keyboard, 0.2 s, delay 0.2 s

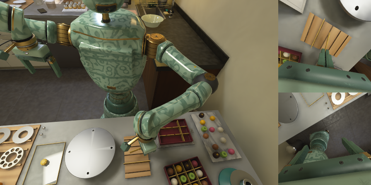R -381 375 429, 1 100 0, -99 1 15, 110. L 42 584 196, 0 100 -1, -36 1 93, 1. Base. Camera 659, 3 75 66, 100 -4 0

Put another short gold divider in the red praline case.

L> d17 r1 w10 q8 x1
